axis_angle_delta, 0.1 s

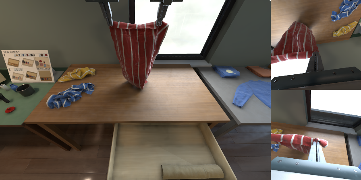R 755 -121 1302, 57 0 -82, 1 -100 0, 2. L 754 132 1302, 58 0 -82, -1 100 0, 3. Base. Head 0 45. Camera 138 0 1426, 70 0 -71, 0 -100 0

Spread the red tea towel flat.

right position: 0.0 0.0 2.6; gripper: 0.0
left position: 0.0 0.0 2.7; rotation: -0.65 -0.76 -0.06 0.1; gripper: 0.4
base: 0.0 0.0 0.0
head: 0.0 -0.1
